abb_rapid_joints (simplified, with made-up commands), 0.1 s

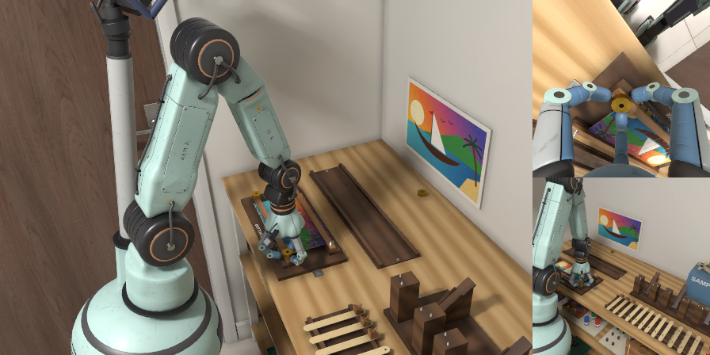R joints -14 9 144 -8 17 -87, 248 71 814, 0 0 -100, -31 95 0, 32, tips 0 -24 132, 21 12 133, -21 12 132. Torso joints 201. Base. Camera -3 -901 1691, 19 82 -54, 95 -28 -10
MoveAbsJ [-14.3,9.1,144.1,-8.0,16.9,-86.6], v10, fine, tool0;
g_MoveTo 32.3;
Set_thumb [0.0,-24.4,132.3];
Set_index [20.9,12.0,132.7];
Set_middle [-20.8,12.0,132.2];
Set_torso [200.7];
Set_base [0.0,0.0,0.0];

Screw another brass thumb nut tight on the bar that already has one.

MoveAbsJ [-14.5,9.1,144.1,-9.2,16.9,-112.5], v50, fine, tool0;
g_MoveTo 32.2;
Set_thumb [0.0,-23.9,131.9];
Set_index [21.1,12.2,132.8];
Set_middle [-21.0,12.2,132.4];
Set_base [0.1,0.0,0.0];
